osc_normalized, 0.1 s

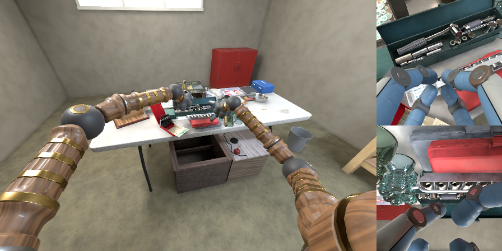R 951 -434 130, 77 -7 -64, 51 66 54, 13, tips 0 0 178, 33 0 133, 0 33 133, -34 0 133. L 986 -206 193, 67 -35 -66, 8 -84 53, 15, tips 0 18 179, 17 0 179, 0 -17 179, -17 0 179. Camera 123 -23 670, 78 -18 -60, -22 -97 0

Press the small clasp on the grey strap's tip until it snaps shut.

[0.013, -0.023, 0.009, -0.046, 0.047, 0.070, 0.85, 0.000, 0.000, 0.000, 0.000, 0.000, 0.000, 0.000, 0.000, 0.000, 0.000, 0.000, 0.000, 0.010, -0.023, -0.026, 0.000, 0.000, 0.000, 0.84, 0.000, 0.000, 0.000, 0.000, 0.000, 0.000, 0.000, 0.000, 0.000, 0.000, 0.000, 0.000]
